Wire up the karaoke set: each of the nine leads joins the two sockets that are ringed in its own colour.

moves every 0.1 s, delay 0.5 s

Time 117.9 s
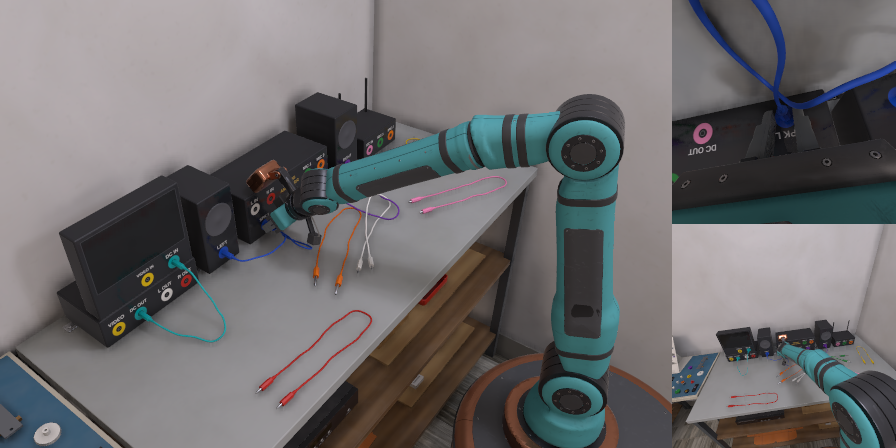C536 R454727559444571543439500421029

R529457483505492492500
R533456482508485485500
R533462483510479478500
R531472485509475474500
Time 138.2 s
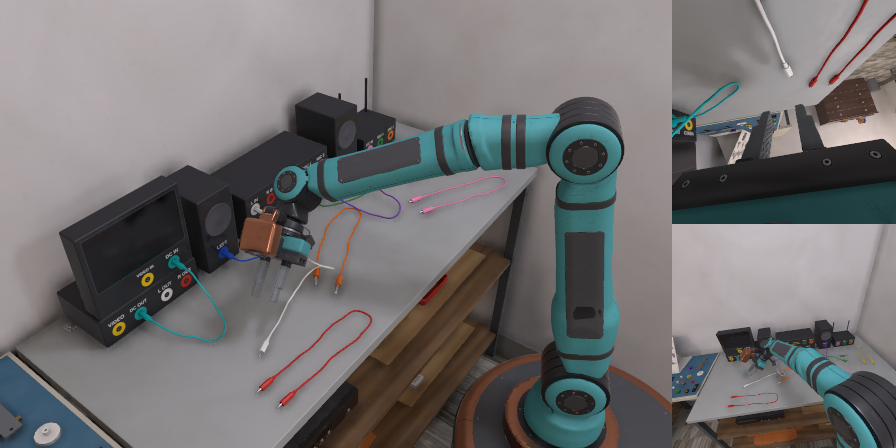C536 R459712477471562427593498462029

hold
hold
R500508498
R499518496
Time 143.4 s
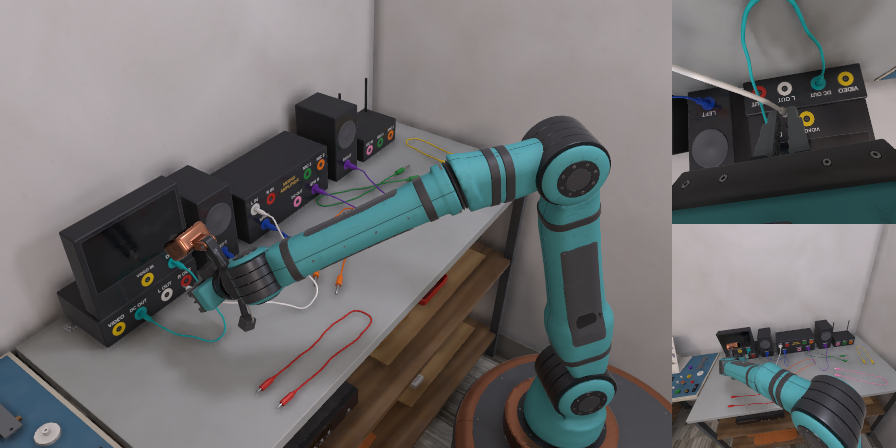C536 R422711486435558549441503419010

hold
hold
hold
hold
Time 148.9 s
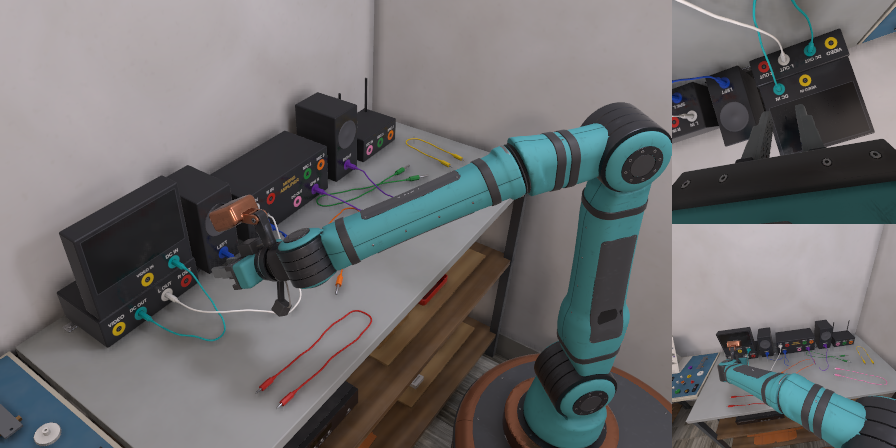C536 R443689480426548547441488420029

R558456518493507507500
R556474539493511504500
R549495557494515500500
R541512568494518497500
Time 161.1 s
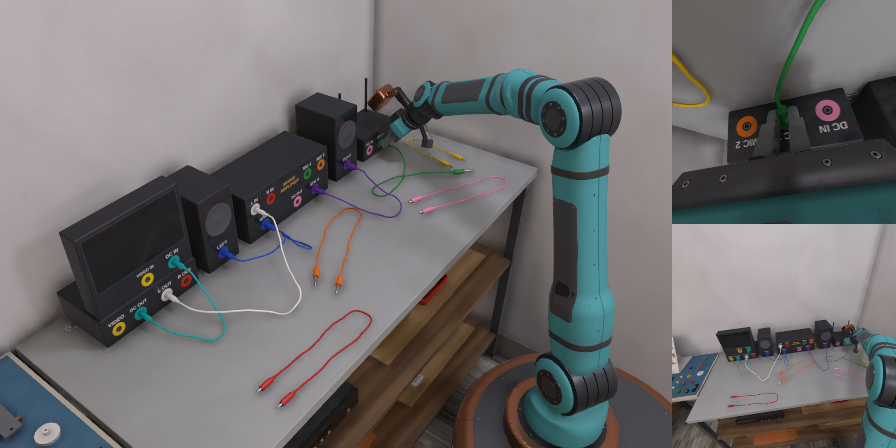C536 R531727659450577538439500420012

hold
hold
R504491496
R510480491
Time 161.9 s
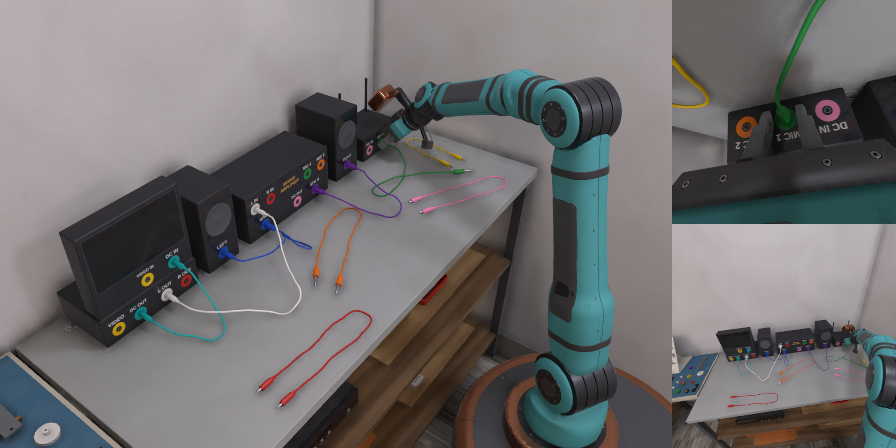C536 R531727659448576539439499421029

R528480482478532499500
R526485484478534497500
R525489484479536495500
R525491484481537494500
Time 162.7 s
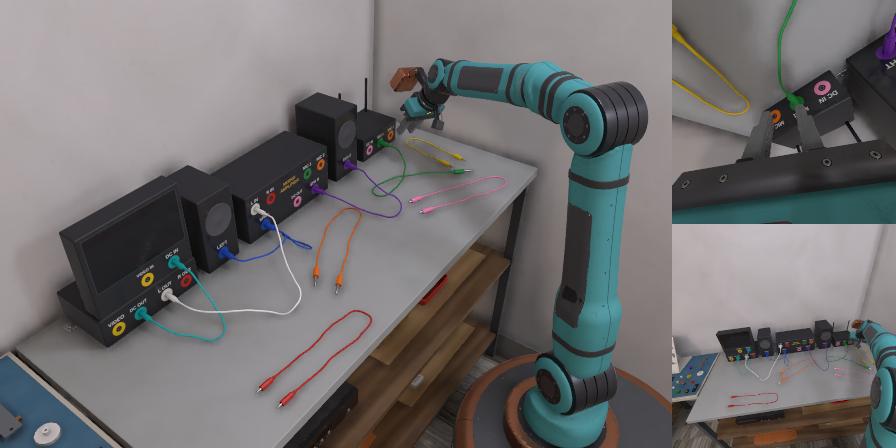C536 R545712649462586534415481451029

R524495483495540488500
R524496484497540487500
R524497484500540487500
R523498484502540486500
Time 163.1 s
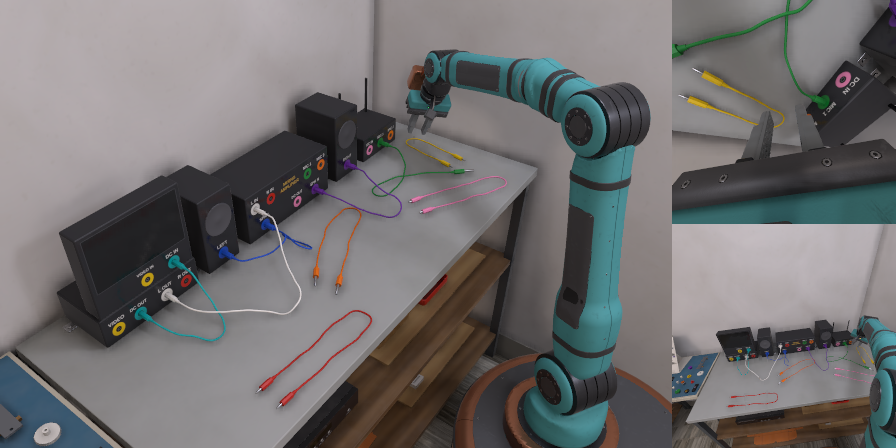C536 R553709644481594528402482494029

R523500484505539485500
R522501485507538484500
R521504485509537484500
R521506485511537483500
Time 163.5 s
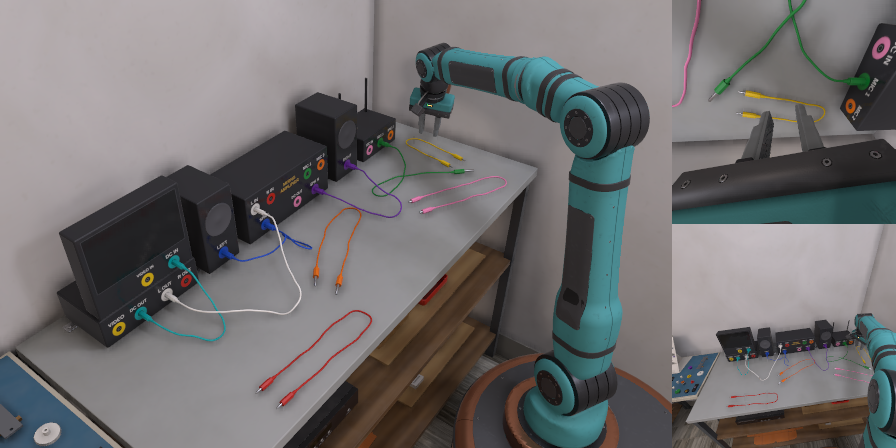C536 R561708639505597523408495539029

R521511485513535482500
R521516486513531482500
R519521487510525484500
R515527489506517488500
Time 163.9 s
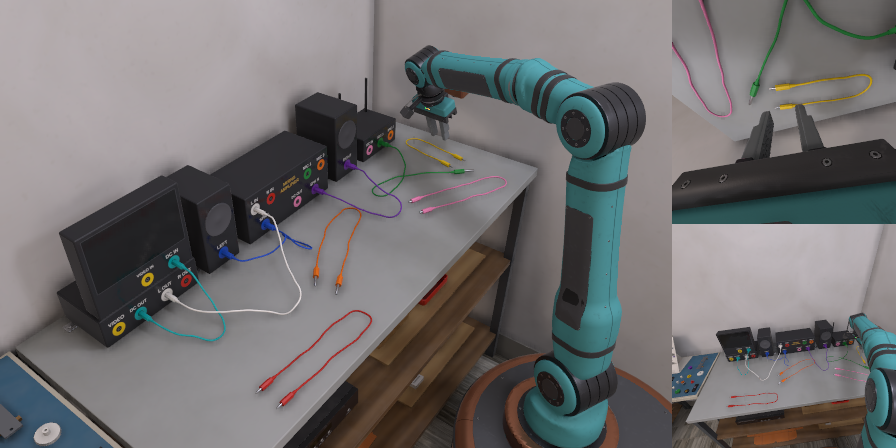C536 R569708634529594519435505575029

R509525493503509492500
hold
R502506497500501498500
R501501498
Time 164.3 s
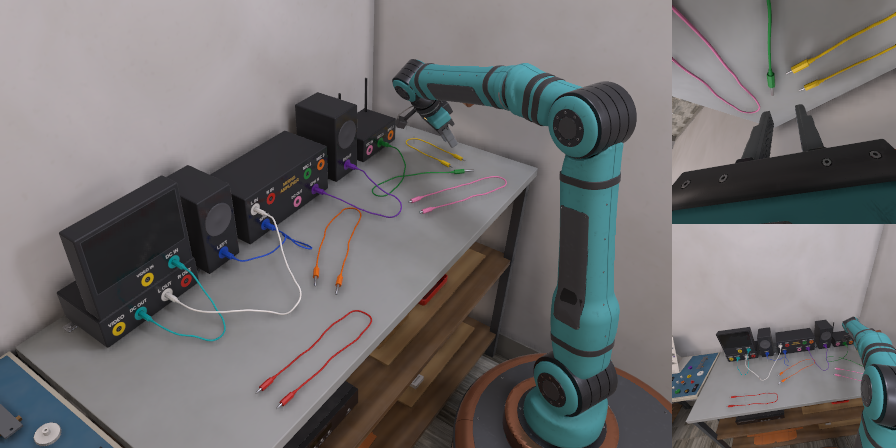C536 R576711630553583515470502595029

hold
hold
R503508499500501501500
R506517499
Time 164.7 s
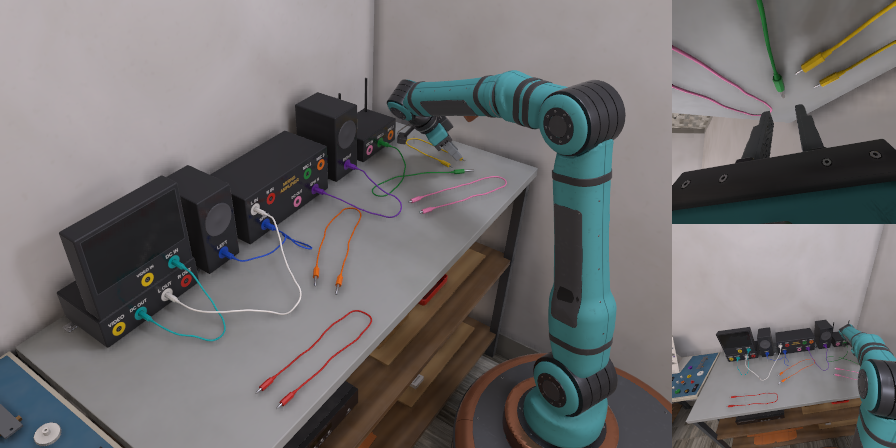C536 R579719628564576510485500599029

R508526499500502501500
R507528499
R504524499500501501500
R502519499
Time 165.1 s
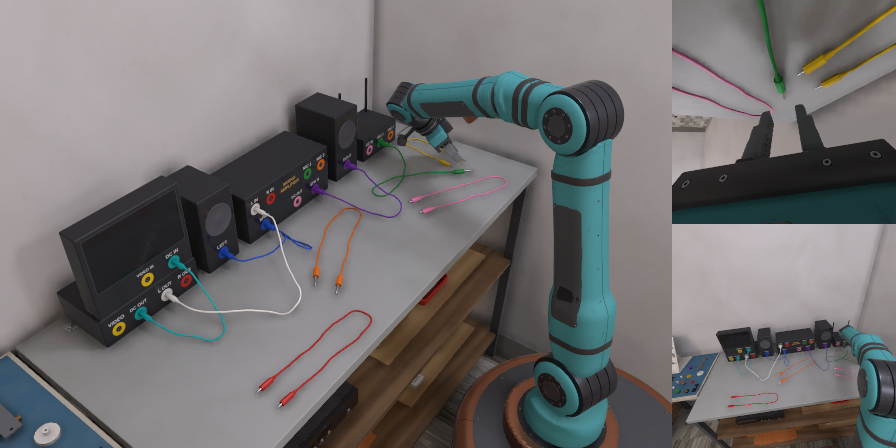C536 R580720627565576510485500599029

R501511499
hold
hold
hold
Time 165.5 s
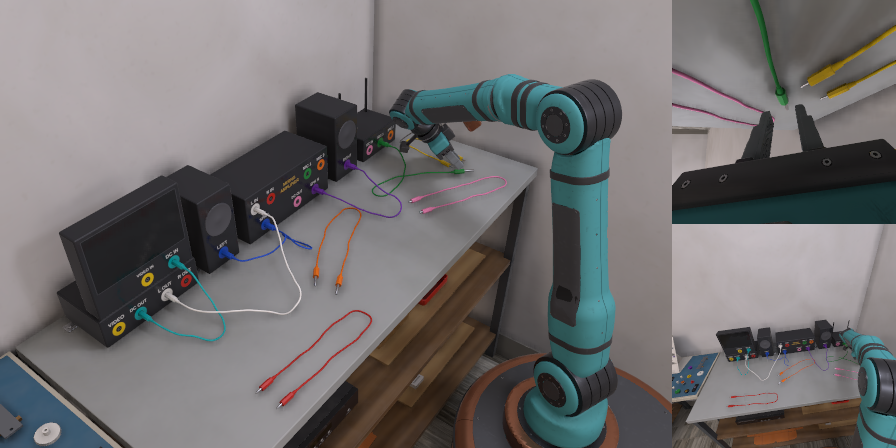C536 R582727627564576509487500599029

hold
R501499499500500500471
hold
hold
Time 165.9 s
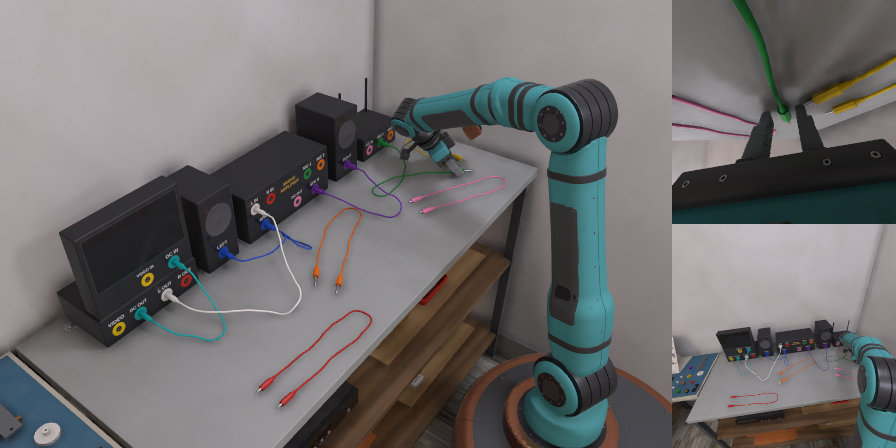C536 R582732627564577508487500599029

R500498499
hold
hold
R495485498
R488470497501498501500
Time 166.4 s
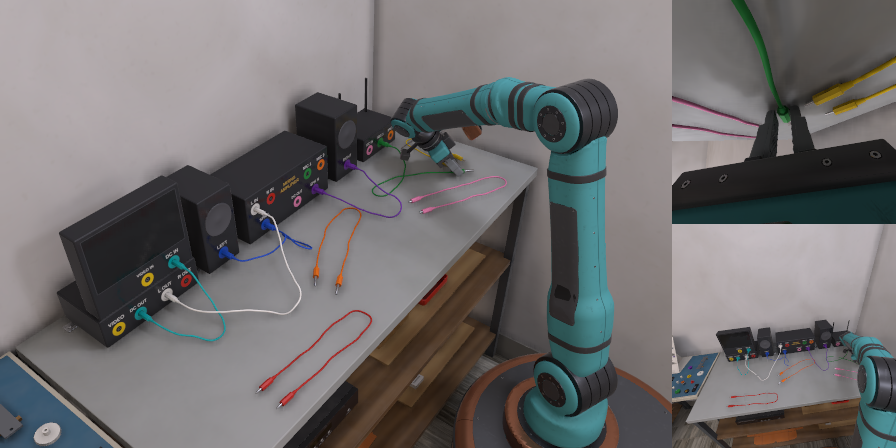C536 R582733628564577508487500599013

R478452493502492506500
R469443489502484510500
R464445485500474513500
R461454482497467514500
R460466479495463513500
R459474477495460512500
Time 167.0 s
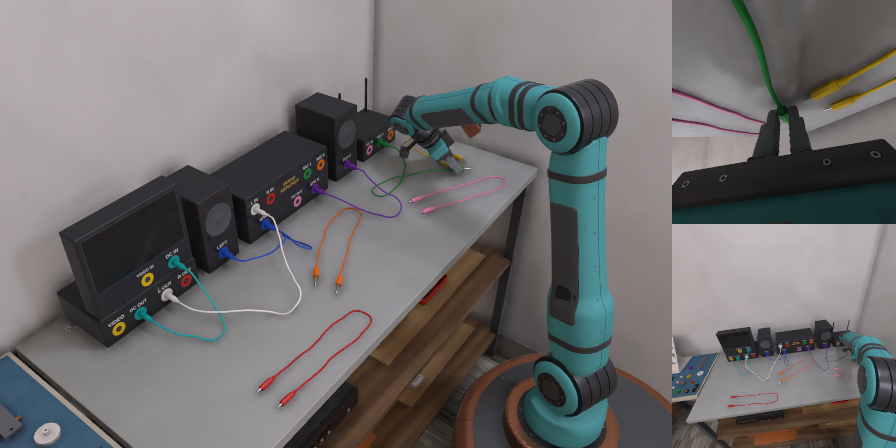C536 R581729627563577509487500599012

R458481474495459510500
R458486473496458509500
R457490471498458507500
R457492471499458506500
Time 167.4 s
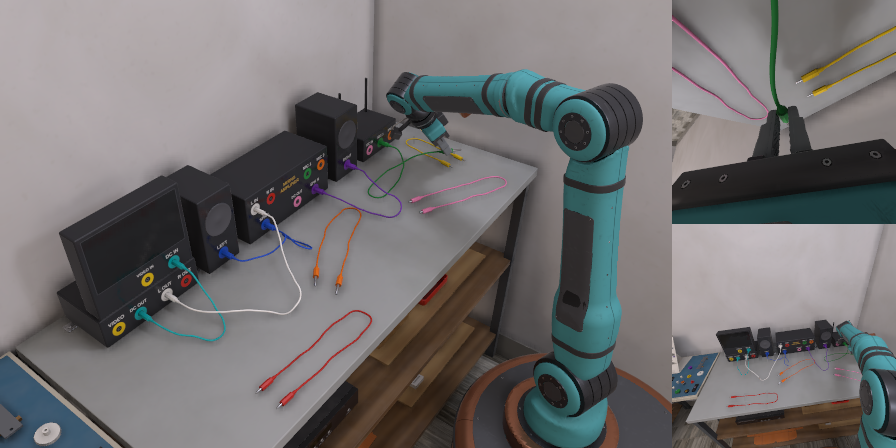C536 R570712624550584522464497593012

R456494470501458506500
R456494469502458505500
R456494469504458504500
R455493468506458504500
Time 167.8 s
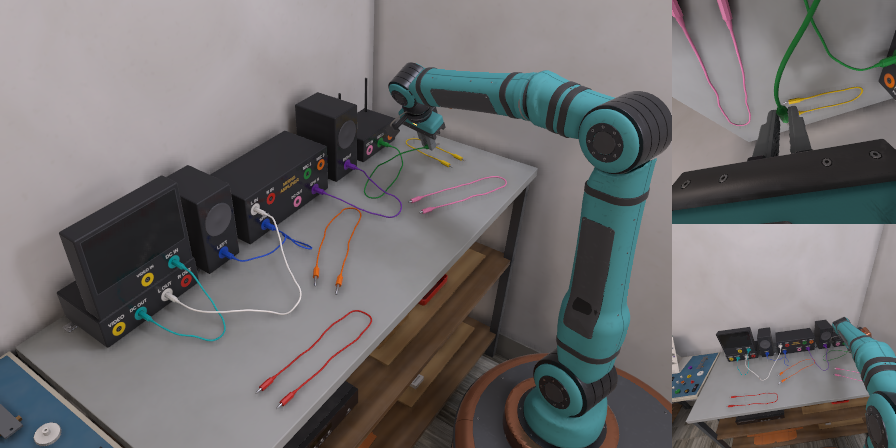C536 R556705616527590534427496568012

R455493468508458503500
R454493467510459503500
R454493466511459502500
R453493466513460502500
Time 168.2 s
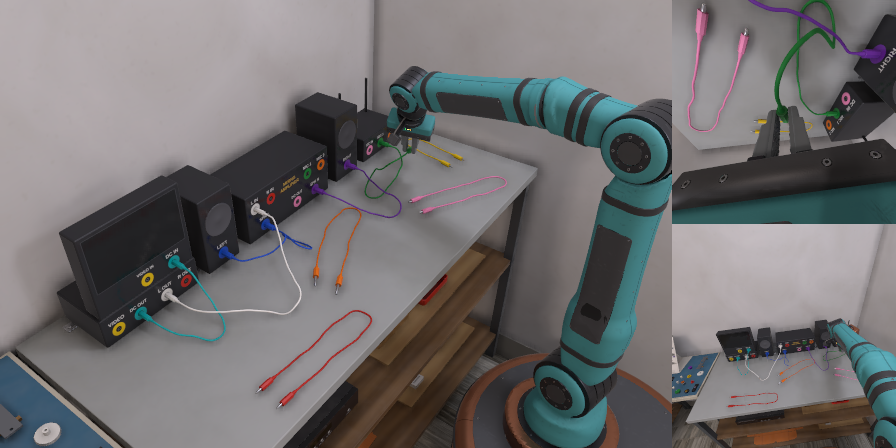C536 R542703607503591541404491527012

R450494465515460502500
R446496466515462502500
R442500471513467501500
R441505479509474501500
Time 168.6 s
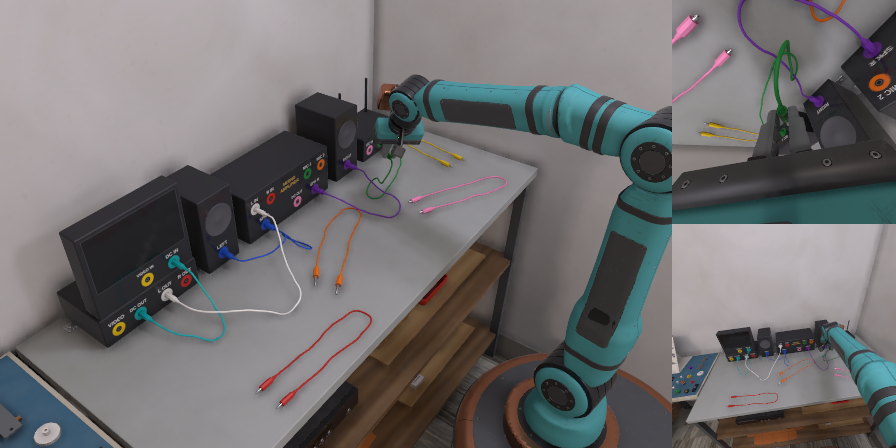C536 R527701597480587545403488480012

R449511491505483500500
R462514501
R477511505501496500500
hold
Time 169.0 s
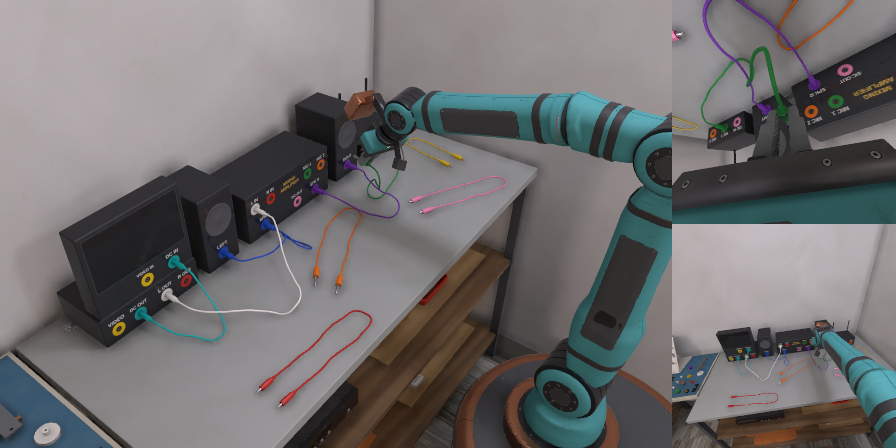C536 R511699586459580544421494439012

hold
hold
hold
hold
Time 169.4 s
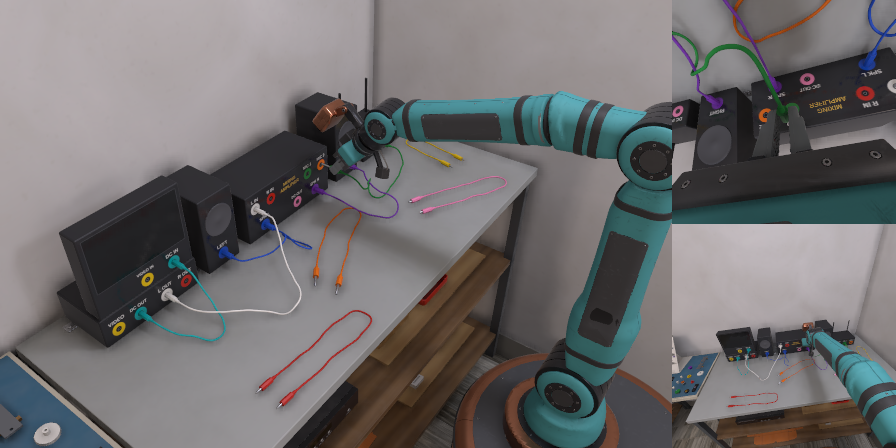C536 R494701582450577540438500422012

hold
R501499500
hold
hold
R500506501
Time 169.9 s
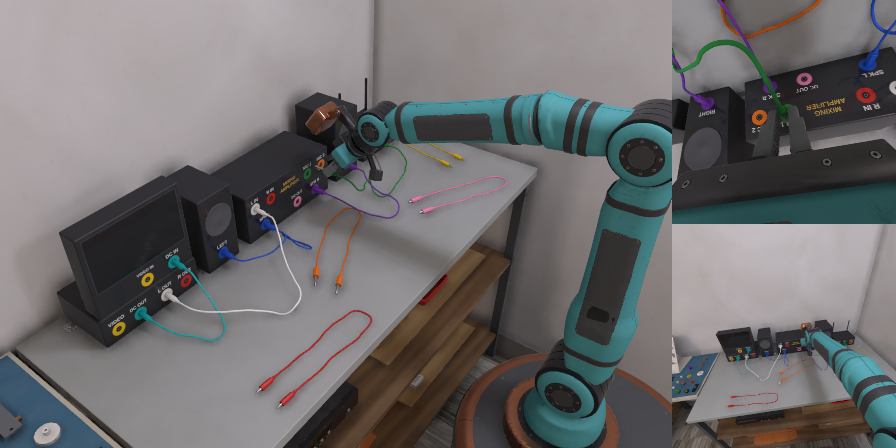C536 R491703583449576540439500421012

R499513503
R497519505
R495520506
R493516506
R492510506
R492505506
R493502506
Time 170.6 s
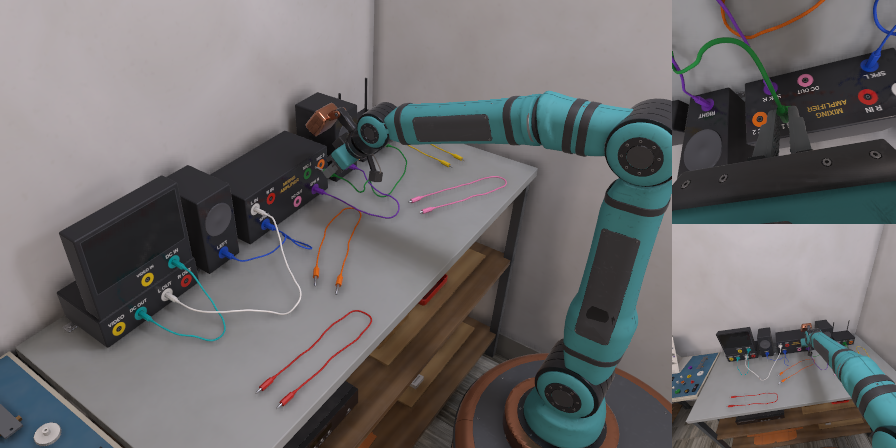C536 R491705584449576540439500421012

R493500505
R493499505
R493498505
R492498506
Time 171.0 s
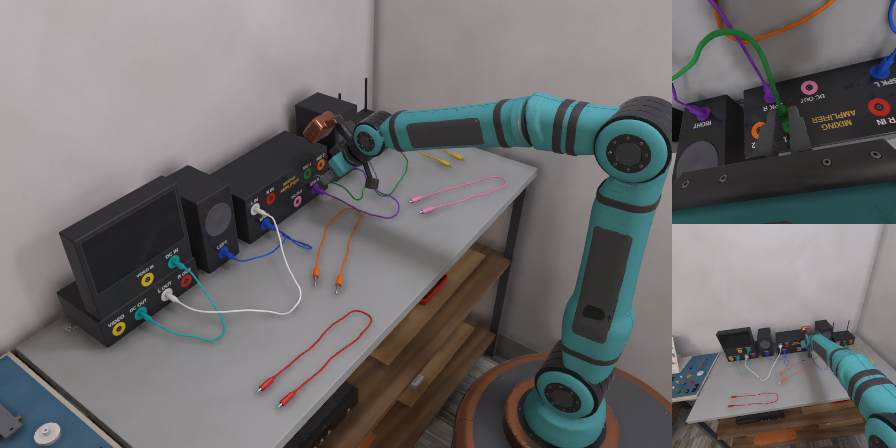C536 R489711586449576540439500421012

R491499507
R491500508
R492499507
R492499507
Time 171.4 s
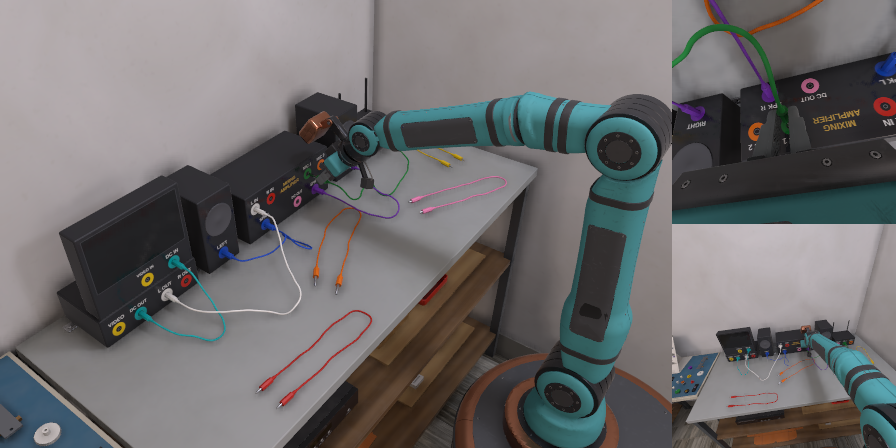C536 R486712588449576540439500421012

R492499507
R493499507
R492499507
R492500508
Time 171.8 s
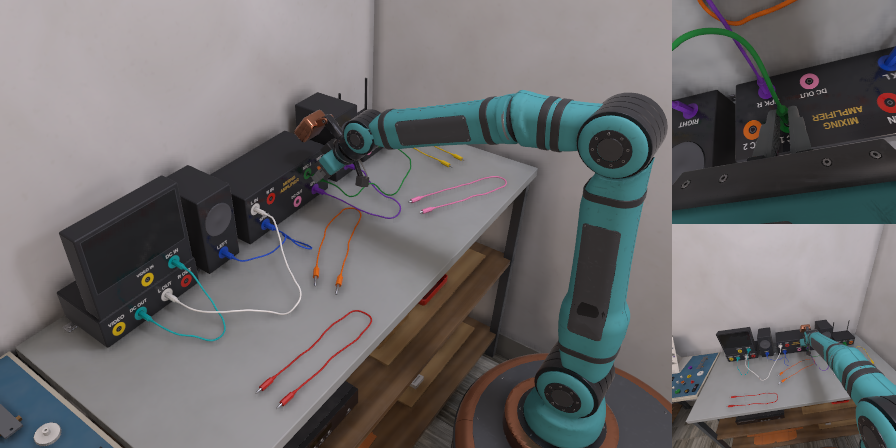C536 R483712590449577539439500421013

R492500508
R492501508
R493501507
hold
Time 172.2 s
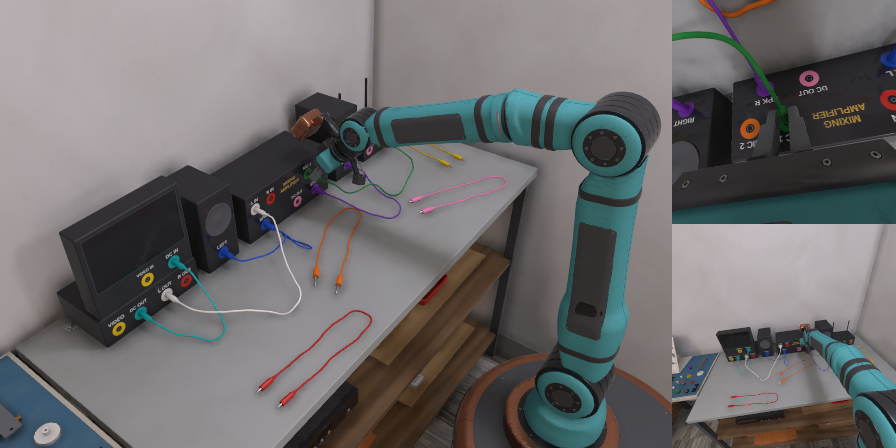C536 R482712591450577539439500421013

hold
hold
hold
hold
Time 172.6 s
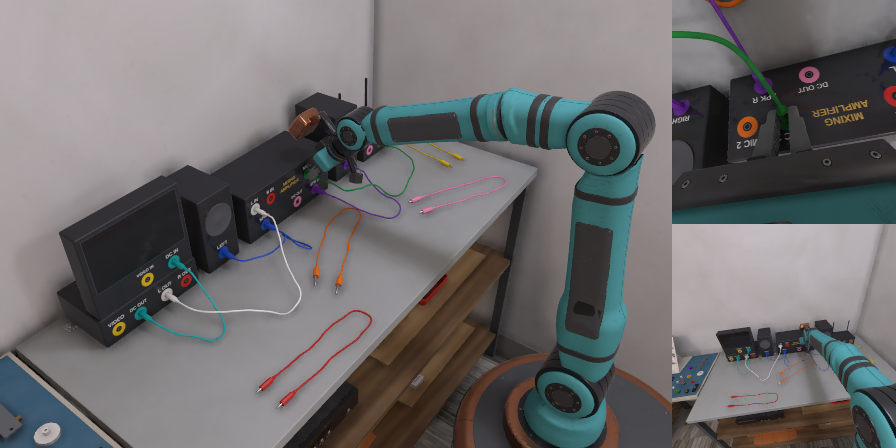C536 R480711592450577539439500421012

hold
R497500504
R500499502
R501499501
R502499500
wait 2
R502499500500500501517
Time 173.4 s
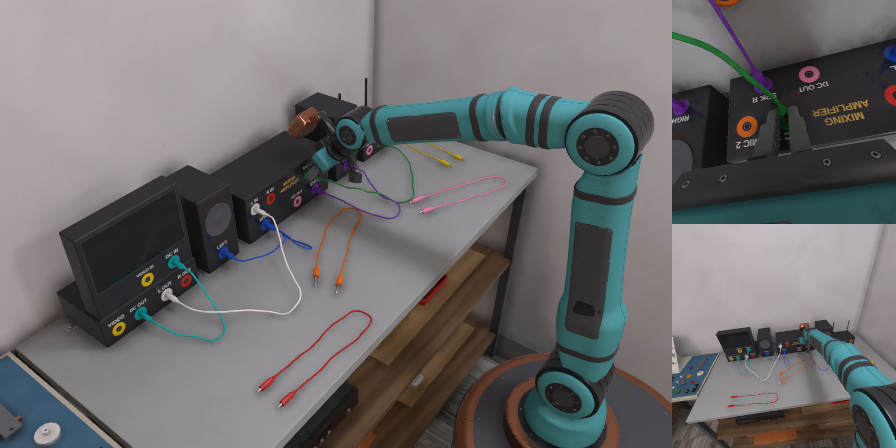C536 R480711592450578538439500421012

hold
hold
hold
R502496499
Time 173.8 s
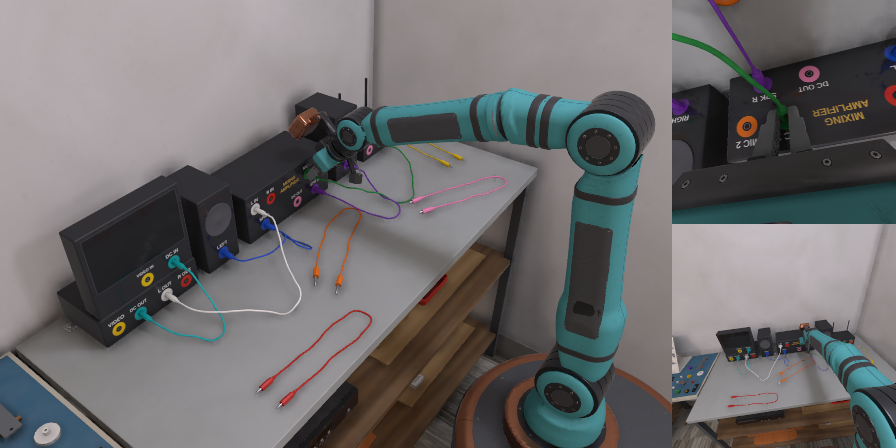C536 R480711592449577539439500421012

R506487496
R513477492
R527469489501497500500
R539468490501493500500
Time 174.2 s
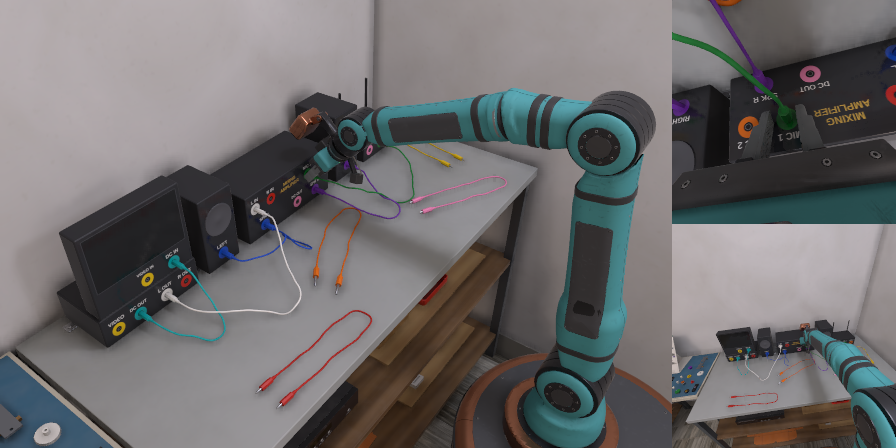C536 R480712593449577539439499421029

R545476493500487501500
R544486497500483502500
R540496500500480502500
R538501502500479502500
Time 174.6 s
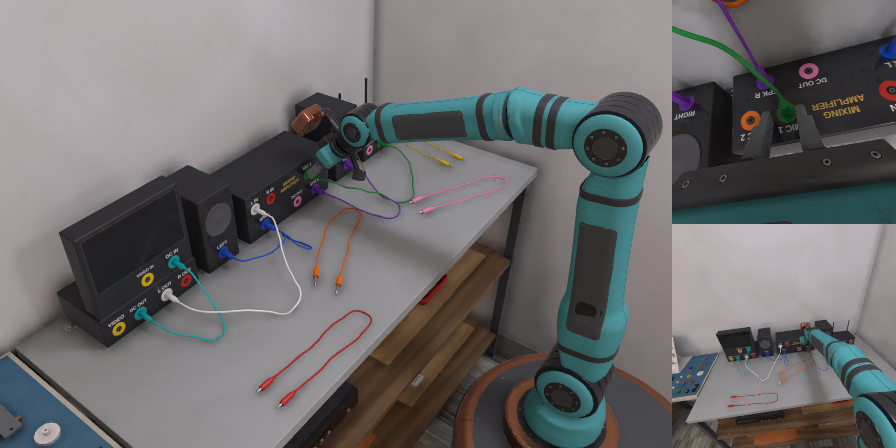C536 R482707591449577539439499421029

R540505503500476502500
R542507504500474502500
R547509505500471502500
R551511505500468503500
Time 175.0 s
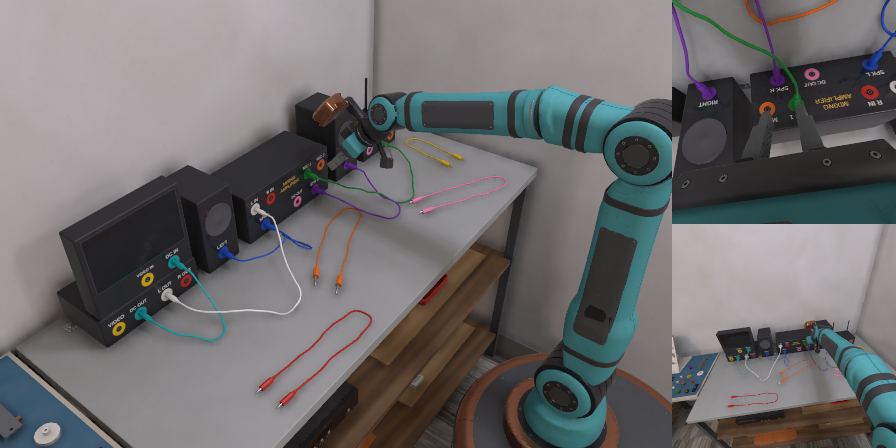C536 R496700589443576532451499413029

R556513506500465503500
R559515507500463503500
R562516507500462503500
R562517507500463503500
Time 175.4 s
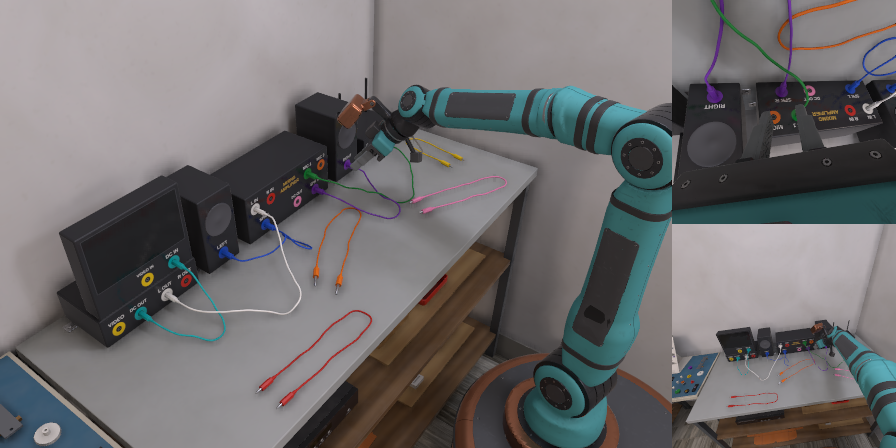C536 R509703590435575515476498403029

R560519507500468503500
R555522506500475502500
R543525505500484500500
R529525503
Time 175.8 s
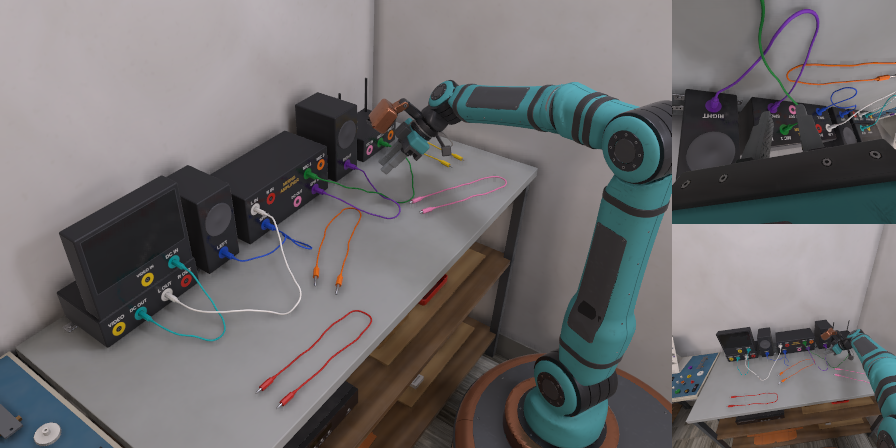C536 R527707592432572489514499401029

R515519501
R507510499500498499500
hold
hold
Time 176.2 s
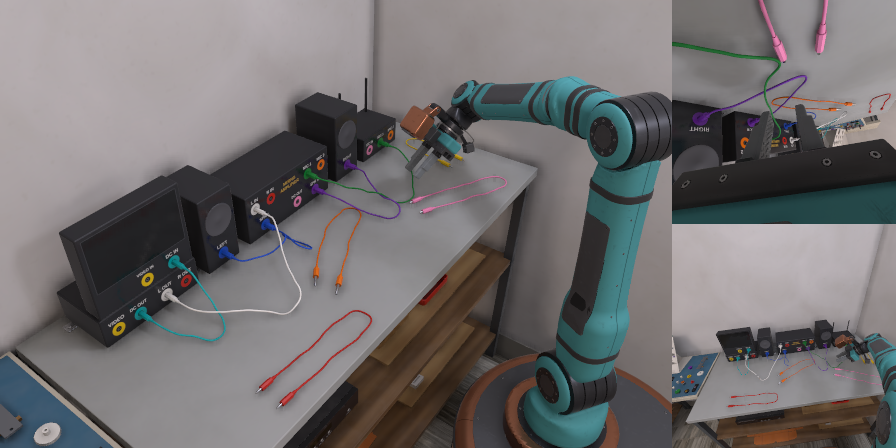C536 R546714595436570467547501412029

R500500499
hold
R500499499
hold
